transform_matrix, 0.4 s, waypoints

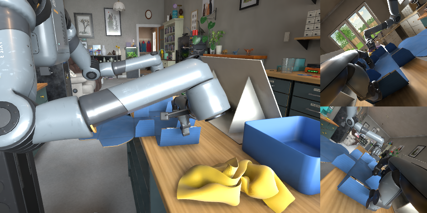R 464 -208 876, 9 49 -87, 12 86 49, 23, tips 16 20 106, 27 75 109, 6 44 75, -13 40 66. L 507 172 875, -3 -49 -87, 7 87 -49, 19, tips 19 -24 106, 27 -75 109, 6 -44 75, -13 -40 66. Base. Camera 250 -754 1096, 25 93 -27, 96 -27 -1
right matrix: -0.988 0.120 0.093 0.464 0.150 0.861 0.486 -0.208 -0.022 0.494 -0.869 0.876; gripper: 0.023; thumb: 0.016 0.020 0.106; index: 0.027 0.075 0.109; middle: 0.006 0.044 0.075; ring: -0.013 0.040 0.066
left matrix: -0.997 0.073 -0.031 0.507 0.079 0.867 -0.492 0.172 -0.009 -0.492 -0.870 0.875; gripper: 0.019; thumb: 0.019 -0.024 0.106; index: 0.027 -0.075 0.109; middle: 0.006 -0.044 0.075; ring: -0.013 -0.040 0.066
base: 0.000 0.000 0.000

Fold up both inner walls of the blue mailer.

right matrix: -0.989 0.128 0.080 0.462 0.151 0.852 0.501 -0.201 -0.004 0.507 -0.862 0.862; gripper: 0.033; thumb: 0.022 0.009 0.108; ring: -0.013 0.040 0.067
left matrix: -0.997 0.063 -0.035 0.506 0.072 0.859 -0.507 0.167 -0.002 -0.508 -0.861 0.861; gripper: 0.036; thumb: 0.016 -0.006 0.112; index: 0.026 -0.075 0.109; ring: -0.013 -0.041 0.066
